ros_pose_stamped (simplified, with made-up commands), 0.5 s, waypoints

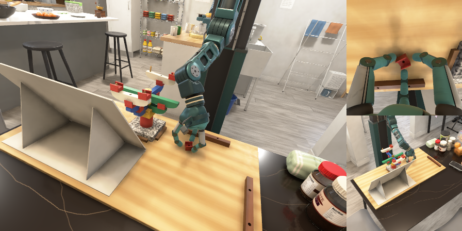R 433 -7 36, -1 0 -100, -60 -80 1, 44, tips 0 -30 152, 26 15 152, -26 15 152. Base. Camera 907 51 444, -81 -23 -54, -34 93 12
pose: {position: {x: 0.4334, y: -0.0075, z: 0.0359}, orientation: {x: 0.950, y: -0.314, z: -0.004, w: 0.002}}
gripper: {position: 0.0436}
thumb: {thumb_x: 0.0000, thumb_y: -0.0302, thumb_z: 0.1525}
index: {index_x: 0.0260, index_y: 0.0150, index_z: 0.1524}
middle: {middle_x: -0.0261, middle_y: 0.0150, middle_z: 0.1523}
base: {forward: 0.0000, left: 0.0000, turn_left: 0.000}

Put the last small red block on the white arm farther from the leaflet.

pose: {position: {x: 0.4332, y: -0.0073, z: 0.0288}, orientation: {x: 0.950, y: -0.313, z: -0.003, w: 0.002}}
gripper: {position: 0.0414}
thumb: {thumb_x: 0.0000, thumb_y: -0.0277, thumb_z: 0.1524}
index: {index_x: 0.0240, index_y: 0.0142, index_z: 0.1523}
middle: {middle_x: -0.0235, middle_y: 0.0137, middle_z: 0.1523}
